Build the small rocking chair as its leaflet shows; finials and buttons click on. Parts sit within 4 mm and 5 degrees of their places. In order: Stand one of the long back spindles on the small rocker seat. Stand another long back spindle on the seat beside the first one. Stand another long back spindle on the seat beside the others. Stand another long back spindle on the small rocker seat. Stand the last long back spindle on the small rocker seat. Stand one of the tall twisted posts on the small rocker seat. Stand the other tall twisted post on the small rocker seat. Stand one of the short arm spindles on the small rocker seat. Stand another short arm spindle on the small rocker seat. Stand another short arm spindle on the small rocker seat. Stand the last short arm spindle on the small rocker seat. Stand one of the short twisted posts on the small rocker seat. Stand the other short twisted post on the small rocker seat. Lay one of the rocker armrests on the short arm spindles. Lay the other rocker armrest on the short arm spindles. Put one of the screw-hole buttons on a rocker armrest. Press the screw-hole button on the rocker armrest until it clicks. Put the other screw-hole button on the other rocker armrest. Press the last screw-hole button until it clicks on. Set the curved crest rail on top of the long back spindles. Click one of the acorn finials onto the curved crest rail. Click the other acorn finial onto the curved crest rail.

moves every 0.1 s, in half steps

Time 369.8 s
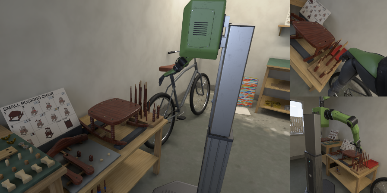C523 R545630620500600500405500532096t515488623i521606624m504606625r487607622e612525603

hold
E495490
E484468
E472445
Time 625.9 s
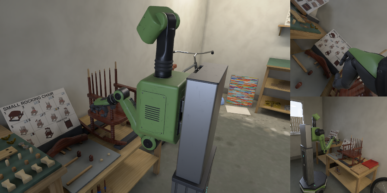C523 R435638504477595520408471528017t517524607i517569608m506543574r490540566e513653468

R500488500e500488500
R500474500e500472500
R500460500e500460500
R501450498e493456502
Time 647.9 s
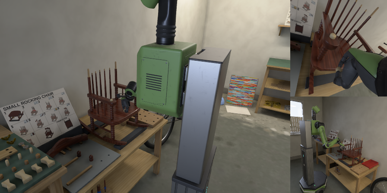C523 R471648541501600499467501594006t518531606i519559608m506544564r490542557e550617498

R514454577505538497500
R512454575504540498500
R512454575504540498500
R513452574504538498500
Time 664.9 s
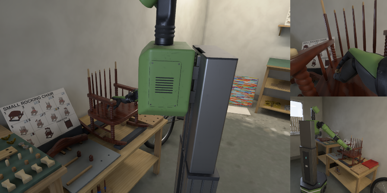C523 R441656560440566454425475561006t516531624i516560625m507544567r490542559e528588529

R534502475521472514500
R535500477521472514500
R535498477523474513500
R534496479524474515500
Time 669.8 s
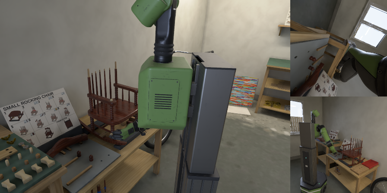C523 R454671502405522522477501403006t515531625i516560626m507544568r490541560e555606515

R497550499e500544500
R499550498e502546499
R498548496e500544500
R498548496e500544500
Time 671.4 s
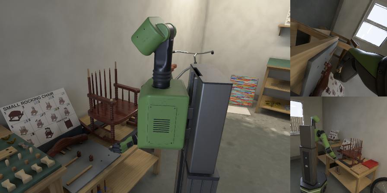C523 R452695502407522528472500404006t516531624i516560626m507544568r490541560e555631511

R480542504500522500500t500504499
R480544506499520498500
R480542506499518498500
R482536505500514500500
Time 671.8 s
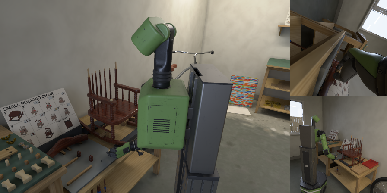C523 R449703504411523540459500409006t516531624i516560626m507544568r490541560e553641501

R487528505500510500500
R493516504
hold
hold
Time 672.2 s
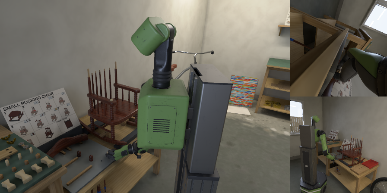C523 R446708505414522546453500412006t516531624i516560626m507544568r490541560e551645498

hold
R499506498500502500500
R499510498
R500508500500502500500
R500504500
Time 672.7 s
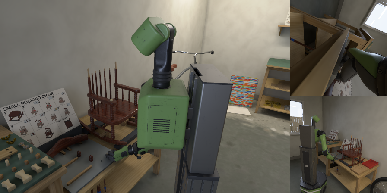C523 R446710505415522547452500412006t516531624i516560626m507544568r490541560e550646496

hold
hold
R500502500
R500504500
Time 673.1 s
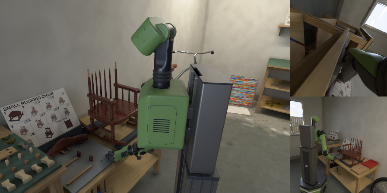C523 R446710505415522547452500413006t515531624i516560626m507544568r490541560e550646496

hold
R500502500499500498500
Rt502505499i501495499
R500502500500500500500t502506498i501494498m500500499r500501499
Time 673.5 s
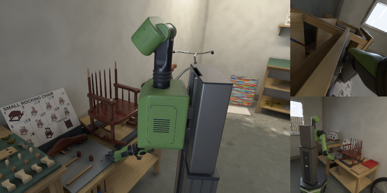C523 R446710505415523548451500413006t515531624i516560626m507544568r490541560e550646496

Rt502507498i501493498m500501498r500501498
Rt502508498i501492497m500500497
Rt502506498i501494498m500500498
Rt500502500i500498500m500499501
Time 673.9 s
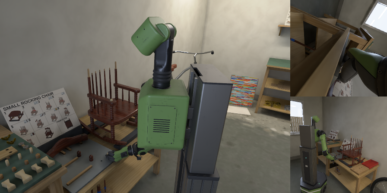C523 R446710505415522548451500413005t515531624i516559625m507544565r490542558e550646496

Rt500499500i500501500m500500502r500500501
Rt500498500i500502500
Rt501497500i500504500
Rt501496500i500505500
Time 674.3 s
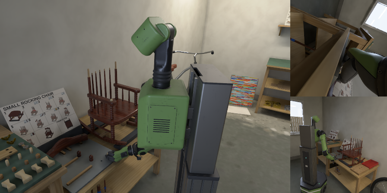C523 R446710505415522548451500413008t514529624i516561625m507544567r490542559e550646496

Rt501495500i499507500m500500502r500499503
Rt501495500i499507500r500499505
Rt501496500i499506500m500500502r500499505
Rt502497500i500504500m499500502
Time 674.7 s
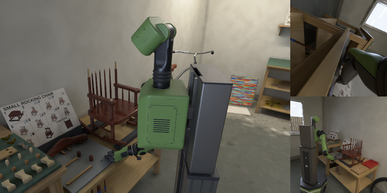C523 R446710505415523548451500413018t514524624i515569625m507544569r490541564e550646496

Rt501499500m499500505r500499502
Rt501505500i501495500m500500504
Rt501509499i501491499m500500499r500500497
R500500500t501510499i501490498r500500497
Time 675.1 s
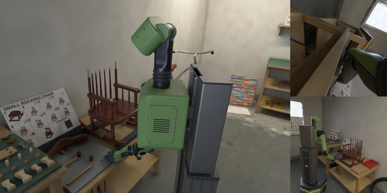C523 R446710505415523548451500413013t514527624i515567625m506544573r490540565e550646496

Rt502509499i501491498m500500497r500500497
Rt501504499i500496499m500500497r500500497
Rt501502500i500499500m500500497
R500496500t501496501i500504501m500500497r500501498
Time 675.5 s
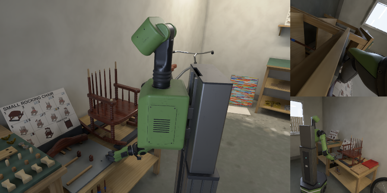C523 R446710505415523548451500413006t514532623i516561624m506544568r490540560e550646496

R501478502499494498500m500500501r500501500
R501458502499488498500t501496501i500505501m500500503r500500502
R501446502499484498500t500497500i499504501m500500504r500499506
R498446496496482497500
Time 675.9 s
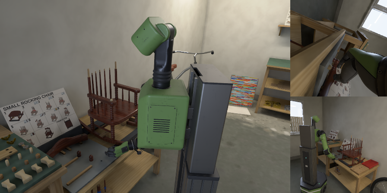C523 R446702505411525539459500409013t515527624i515567625m506544570r490540564e552640503

R497450481487486493500m500500502
R496456466476494488500t500499500m500500502
R494470460471502484500m500500502
R494484463471510484500m500500502
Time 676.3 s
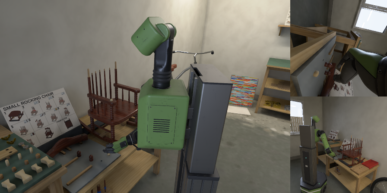C523 R445694498414539532460488409014t515526624i515568626m507543573r490540566e554633510

R495494464471516484500m500500502
R496498466470518486500
R496500466470520486500
R496500468472520486500
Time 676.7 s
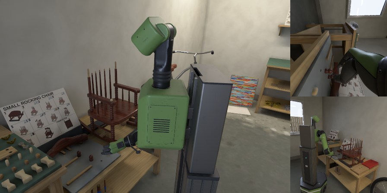C523 R445695491424555533446474420014t515526624i515568626m507543574r490540566e556636505

R496500468473520487500
R497502470473520487500
R497502472476520488500
R496500475479518491500
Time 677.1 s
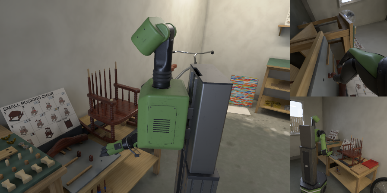C523 R445695485433567533434466433014t515526624i515568626m507543574r490540566e558641496

R499500485486510494500
hold
hold
hold
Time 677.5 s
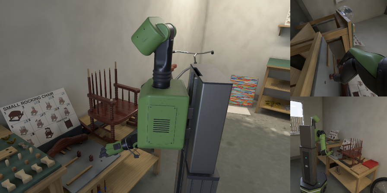C523 R445696483436571531430464439014t515526624i515568626m507543574r490540566e558642494

hold
Rt500496501i500505501
Rt500486502i500514501
Rt500473501i499527500
Rt500470499i500528499
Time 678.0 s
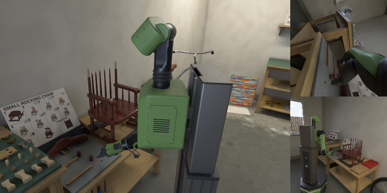C523 R445696483436570531430464439036t515512626i515583627m507543574r490540566e558642494

Rt501478498i501520498
Rt500487497i501510498
Rt500494498i500505498
Ri500503499
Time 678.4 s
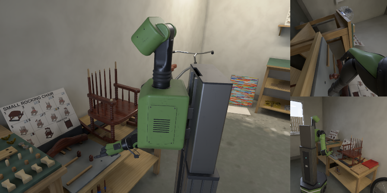C523 R445696483436570531430464439069t515489623i515603625m507543574r490540566e558642494

hold
Rt500512502i500493501
Rt500516500i500488501
Rt500515498i500488501
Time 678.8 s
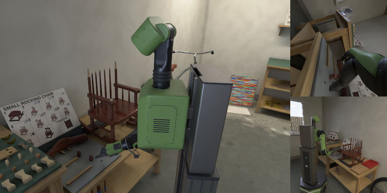C523 R445696483436570531430464439053t515501624i515594626m507543574r490540566e558642494

Rt500511492i500489492
Rt501512484i500488486
Rt501510486i501489483
Rt501511490i501490489
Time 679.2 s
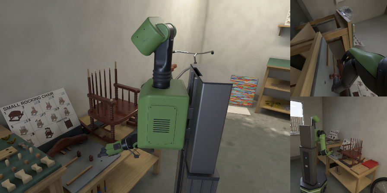C523 R445696483436570531430464439030t516515609i516578610m507543574r490540566e558642494

Rt500510496i501490495
Rt500502499i500498499m500500499
Rt500500499i500498500m499500500
Rt500501500i500497500
hold
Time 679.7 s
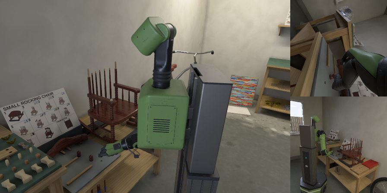C523 R445696483436570531430464439022t517521606i517572607m506543574r490540566e558642494

Rt500503500
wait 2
Ri500498500m501500500
Rt501503499i501496499m501500497r500501498
Rt501504498i501495498r500500497
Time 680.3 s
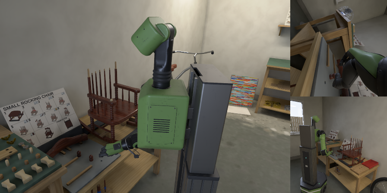C523 R445696483436570531430464439015t517525606i518567607m506543572r490540565e558642494

Rt500500501i500502500m500500501r500500501
Rt500498501r500500502 B500500497
B500500487
Rt500499500 B500500470
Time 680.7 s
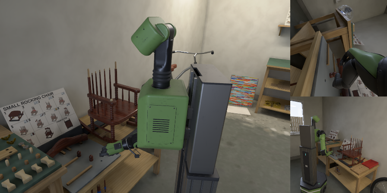C523 R445696484437570532429464440017t517525606i517569607m506543574r490540566e559642494

B500500454
R500500500 B500500442
B500500434
B500500430
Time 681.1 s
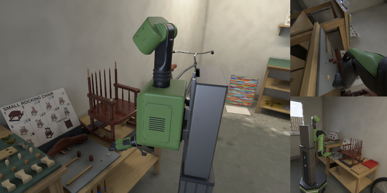C523 R460696499444570544419464454017t517525606i517569607m506543574r490540566e571642488

B500500431
B499500436
B499500444
B500500457
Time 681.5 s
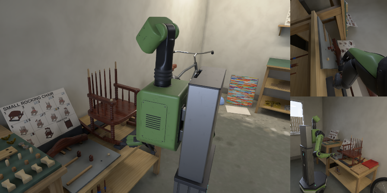C523 R475696509452570552412464468017t517525606i517569607m506543574r490540566e584642478

B500500472
hold
hold
hold
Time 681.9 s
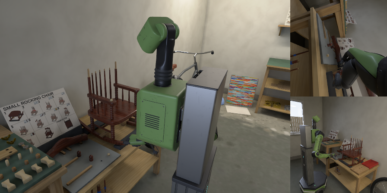C523 R479696512455570555411464473017t517525606i517569607m506543574r490540566e588642475

R500496500 B500500499
R500486500e500486500
R500474500e500472497
R500460500e500462500
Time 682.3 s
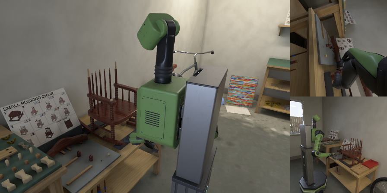C523 R479692512455570555411464473017t517525606i517569607m506543574r490540566e588639475

R500450500e504454505
R500444500e504450508
R502450501e502452504
R503454500e502454501
